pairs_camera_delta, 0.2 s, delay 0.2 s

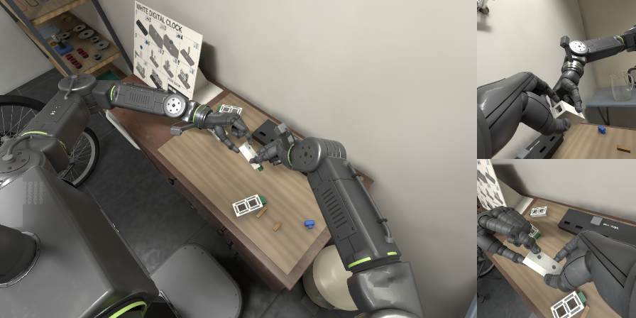R 44 -4 613, -79 32 53, 36 -46 81, 10, tips 13 23 104, 13 54 105, 5 38 53, -8 35 47, -18 35 43. L 11 -36 607, 60 78 18, -71 43 55, 20, tips 12 -17 104, 13 -62 105, 5 -36 62, -8 -34 56, -18 -33 50. Base. Camera 696, -9 -53 -85

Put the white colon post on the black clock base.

R: position x=-1 y=+0 z=+0 grip=-10 thumb thumb_x=+1 thumb_y=+15 thumb_z=-5 index index_x=+2 index_y=-14 index_z=-5 middle middle_x=+0 middle_y=+0 middle_z=+0 ring ring_x=+0 ring_y=-1 ring_z=+1 little little_x=+0 little_y=+0 little_z=+0 | L: position x=+0 y=+0 z=+0 grip=-6 thumb thumb_x=+0 thumb_y=-5 thumb_z=+0 index index_x=-1 index_y=+4 index_z=+0 middle middle_x=+0 middle_y=+0 middle_z=+0 ring ring_x=+0 ring_y=-1 ring_z=+0 little little_x=+1 little_y=+0 little_z=+0 | base forward=+0 left=+0 turn_left=+0.0
